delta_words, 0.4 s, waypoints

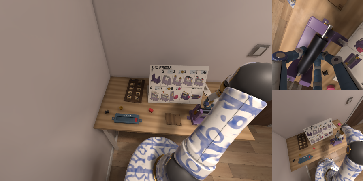R 475 627 373, -1 100 -1, 6 1 100, 16, tips 0 -38 146, 5 3 146, -5 3 145. Base. Camera 744, 0 76 65, 100 0 0

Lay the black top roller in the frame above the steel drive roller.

R right 0 tipaway 0 close 3t500499500i500500500m500500500 B500500500
